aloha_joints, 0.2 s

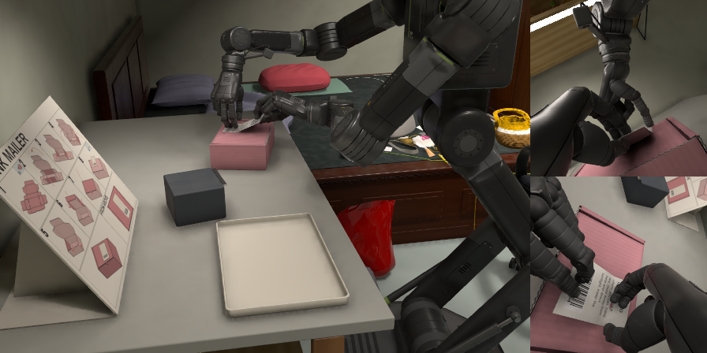R joints 53 39 -50 81 75 -80 -41, 506 -224 888, -7 -22 -97, 33 92 -23, 27, tips 15 25 124, 23 67 125, 6 68 125, -10 40 66, -21 39 60. L joints 38 -7 -92 80 -56 -78 100, 432 -201 903, 80 -22 -56, -57 5 -82, 1, tips 14 -39 124, 24 -53 126, 6 -55 125, -10 -42 59, -22 -41 54. Torso joints 340. Base. Camera 354 1215 1333, 5 -92 -40, -100 -4 -3
[0.665, -0.119, -1.613, 1.394, -0.971, -1.364, 1.742, 0.01, 0.014, -0.039, 0.124, 0.024, -0.053, 0.126, 0.006, -0.055, 0.125, -0.010, -0.042, 0.059, -0.022, -0.041, 0.054, 0.926, 0.678, -0.871, 1.420, 1.301, -1.393, -0.713, 0.29, 0.015, 0.025, 0.124, 0.023, 0.067, 0.125, 0.006, 0.068, 0.125, -0.010, 0.040, 0.066, -0.021, 0.039, 0.060, 0.340, 0.000, 0.000, 0.000]

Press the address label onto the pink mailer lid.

[0.665, -0.114, -1.611, 1.409, -0.969, -1.368, 1.733, 0.08, 0.014, -0.034, 0.124, 0.024, -0.058, 0.126, 0.006, -0.059, 0.125, -0.011, -0.042, 0.059, -0.021, -0.040, 0.054, 0.921, 0.672, -0.882, 1.407, 1.292, -1.392, -0.715, 0.39, 0.015, 0.025, 0.124, 0.025, 0.081, 0.128, 0.006, 0.075, 0.128, -0.010, 0.040, 0.066, -0.021, 0.039, 0.060, 0.340, 0.000, 0.000, 0.000]
